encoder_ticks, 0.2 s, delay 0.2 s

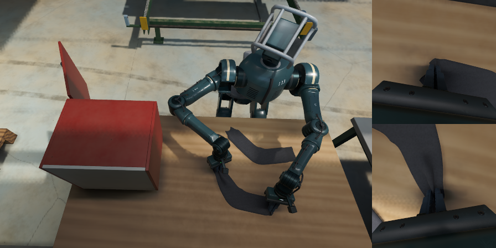R joints 86 53 -82 101 -96 84 -158, 508 -240 836, 19 9 -98, 43 -90 0, 8. L joints 88 -3 -86 37 72 -70 34, 687 3 837, 42 -7 -91, -14 -99 1, 4. Torso joints 252. Base. Camera 821 -413 1819, -50 0 -87, -4 100 2
3024,2651,1111,3191,951,2999,250,8,3053,2014,1073,2467,2870,1251,2433,4,252,0,0,2048

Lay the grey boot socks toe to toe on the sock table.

3028,2655,1114,3202,954,3003,250,0,3058,2030,1074,2501,2868,1236,2448,4,251,0,0,2048
